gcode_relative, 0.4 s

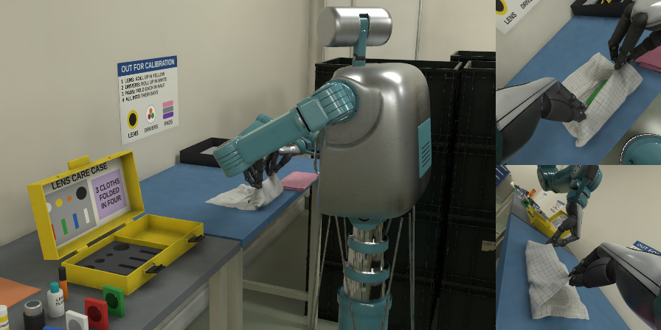R 404 -127 898, 34 45 -83, 46 69 56, 0, tips 15 43 126, 23 50 126, 4 46 125. L 384 6 893, -27 -9 -96, -96 13 26, 0, tips 13 -46 125, 22 -50 126, 4 -45 124. Base. Camera -439 1684 1462, 44 -86 -26, -89 -46 1

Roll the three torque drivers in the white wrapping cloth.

T1 G91 G1 X8.5 Y0.8 Z-3.5 A0.1 B0.0 C-0.4 S0.0
T2 G91 G1 X7.1 Y0.7 Z-2.1 A-0.4 B1.0 C0.0 S0.0
